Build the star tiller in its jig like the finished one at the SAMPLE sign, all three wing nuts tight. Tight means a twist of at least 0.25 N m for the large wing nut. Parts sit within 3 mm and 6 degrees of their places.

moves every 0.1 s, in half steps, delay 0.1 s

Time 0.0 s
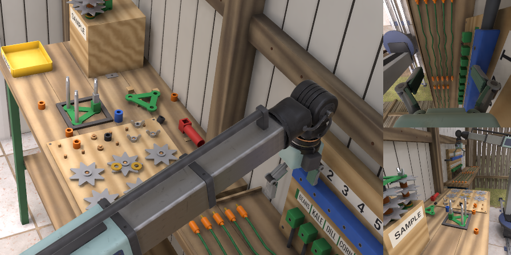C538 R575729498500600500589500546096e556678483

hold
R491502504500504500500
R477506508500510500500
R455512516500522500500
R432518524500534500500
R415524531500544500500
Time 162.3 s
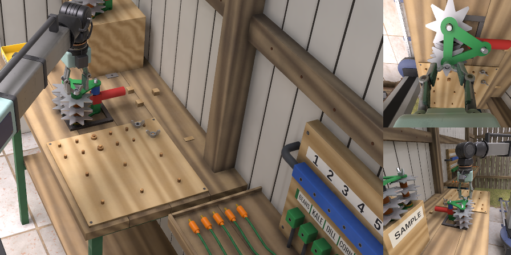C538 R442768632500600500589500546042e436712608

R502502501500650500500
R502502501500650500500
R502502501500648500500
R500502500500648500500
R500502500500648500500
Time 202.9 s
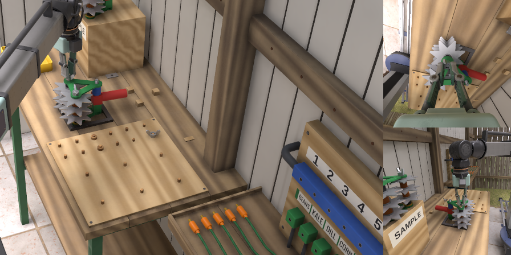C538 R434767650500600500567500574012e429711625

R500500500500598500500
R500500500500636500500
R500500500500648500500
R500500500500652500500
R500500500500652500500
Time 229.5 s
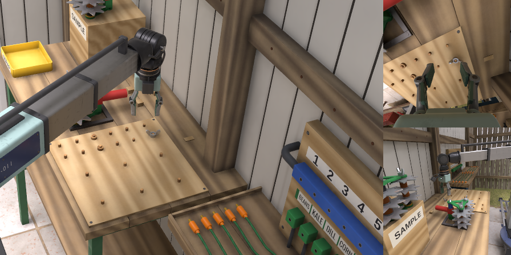C538 R495780624500600500599500510056e481722603

R530520487
hold
R503502499
hold
hold
R498508499
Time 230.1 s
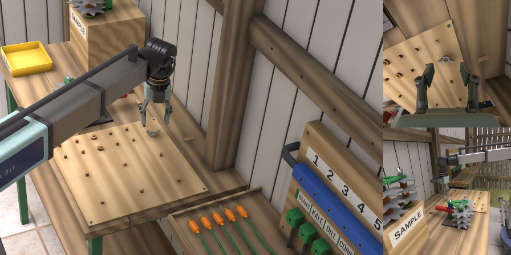C538 R501784622500600500599500514056e487726601

R497520496500502500500
R496536495
R497548496
R496546498500502500500
R498538499
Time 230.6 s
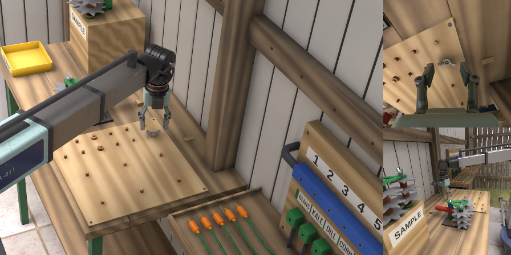C538 R500790621500600500599500513056e487730600

R500522500
hold
hold
hold
R500500500500500500474
hold
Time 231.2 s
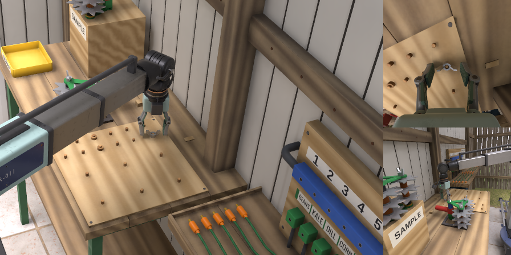C538 R500794621500600500599500513056e487735600

hold
hold
hold
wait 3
R500484500
R497464501500498500500
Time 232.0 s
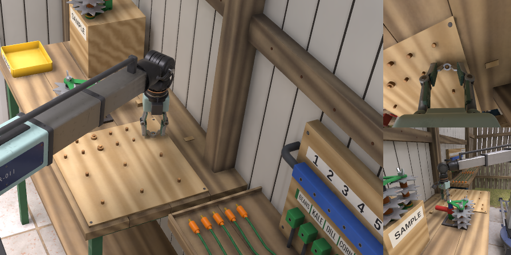C538 R500794621500600500599500513042e487735600

R490442506500488500500
R479428513500476500500
R461432524500456500500
R446442532500438500500
R438452539500426500500
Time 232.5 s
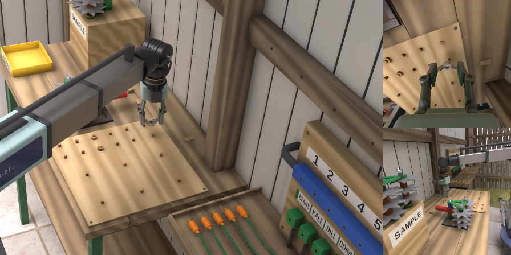C538 R497783623500600500597500524042e484725602

R433456543500420500500
R433456543500420500500
R431456542500420500500
R431456542500420500500
R431456542500420500500
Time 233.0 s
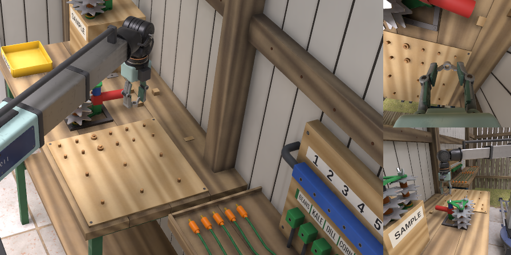C538 R483773631500600500569500572042e472716609

R433458543499420502500
R431460542499420502500
R433468543500420500500
R431474542500420500500
R434484541500420500500
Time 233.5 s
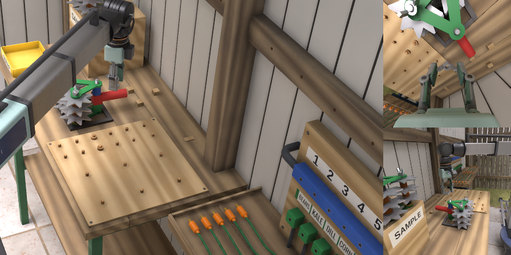C538 R469765640500600500518500598042e459709617

R437492540499422502500
R448498533500436500500
R460500523500452500500
R476500514
R489500508502488501500
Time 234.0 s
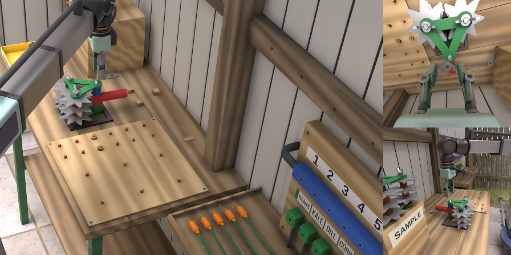C538 R457763648501600499467501594042e449707624

hold
hold
hold
R501506498
R499514497
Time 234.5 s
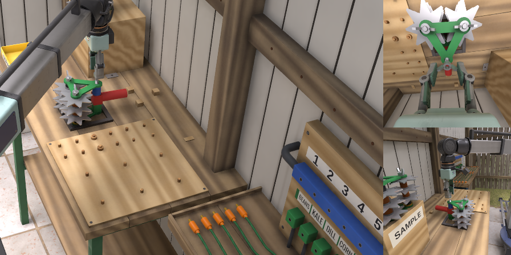C538 R455763648500600500462500593042e448707625

R499520497
R498522499
R500520500
R500518500
hold
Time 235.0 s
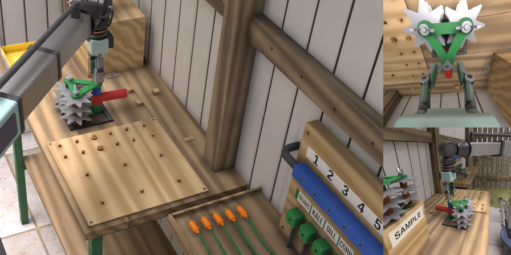C538 R455766648500600500462500593042e447710624

hold
hold
hold
hold
R500502500500548500508
R500502500500596500500
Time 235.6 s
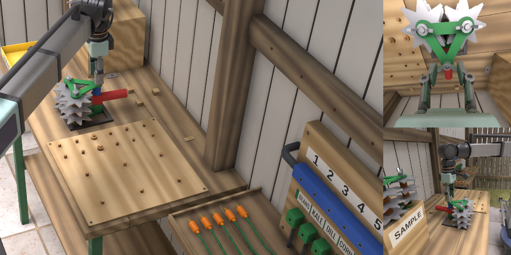C538 R455768648500600500462500593042e447711624

R500502500500634500500
R500502500500644500500
R500502500500648500500
R500502500500648500500
R500502500500650500500
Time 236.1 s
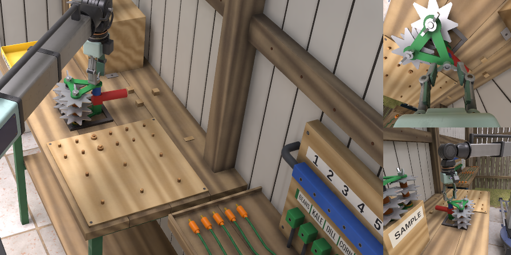C538 R455768648500600500544500590042e447712625

R500502500500650500500
R498502499500650500500
R498502499500650500500
R498502499500650500500
R498502499500650500500
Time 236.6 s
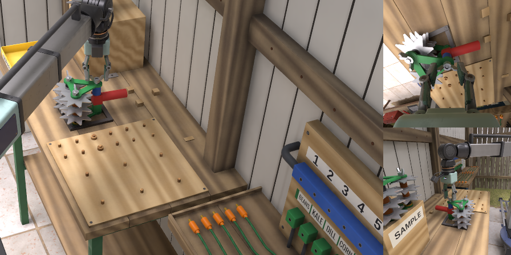C538 R455768648500600500600500503042e448712625

R500502500500650500500
R500502500500648500500
R500502500500648500500
R498502499500650500500
R498502499500650500500
